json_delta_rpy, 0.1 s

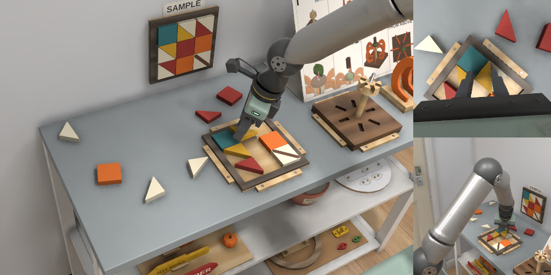R 549 150 44, 18 22 -96, 70 -72 -3, 34. Camera -87 681 823, 58 -40 -70, -50 -86 8

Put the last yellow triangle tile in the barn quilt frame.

{"arm": {"position": {"x": -0.7, "y": -0.7, "z": -2.0}, "rotation": {"roll": 0.8, "pitch": -1.7, "yaw": -0.1}, "grip": 0.25}}
